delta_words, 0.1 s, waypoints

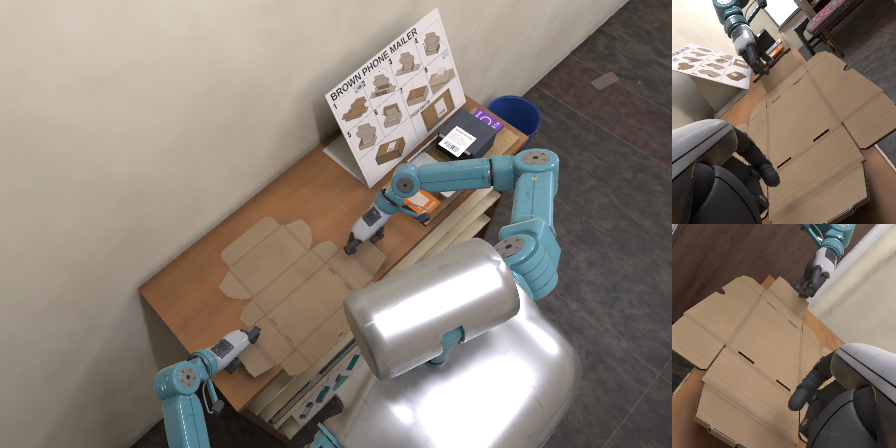R -3 1192 568, -14 99 -9, -82 -17 -54, 27, tips 16 18 106, 16 77 108, 6 43 74. L -282 1191 305, 9 99 14, -59 17 -79, 27, tips 16 -18 106, 16 -77 108, 6 -44 74. Base. Camera 1223, -5 88 47, 100 6 0

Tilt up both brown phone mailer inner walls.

R left 14 up 14 near 14 tipaway 0 close 3t501502499i500500500m500500500 L right 15 up 14 away 13 tipaway 0 close 3t500498498i500501500m499500500 B500500500
